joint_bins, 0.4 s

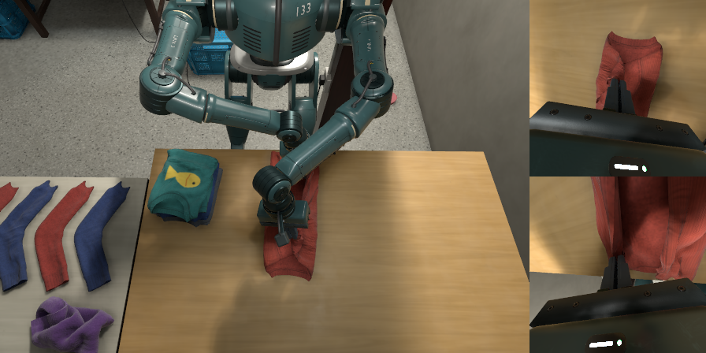R joints 96 9 -109 99 -85 50 -90, 382 106 46, -1 37 -93, -3 -93 -37, 3. L joints 94 -1 -104 51 -98 87 -138, 608 40 95, 22 28 -93, -15 -94 -32, 2. Torso joints 332. Base. Camera 817 -41 859, -43 2 -90, 0 100 2

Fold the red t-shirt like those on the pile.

121 139 124 136 119 112 126 7 116 104 120 102 122 122 107 7 131 128 128 128
